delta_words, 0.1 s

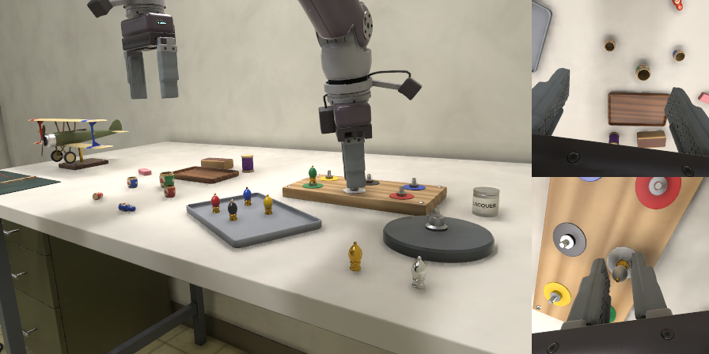R 135 144 642, 10 98 15, -8 16 -98, 24. L -197 -1 738, 0 100 0, -71 0 71, 94. Camera 188, -1 21 98, 100 4 0

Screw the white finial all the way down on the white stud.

R right 0 tipnear 3 ccw 30 tipright 5 L right 0 tipaway 0
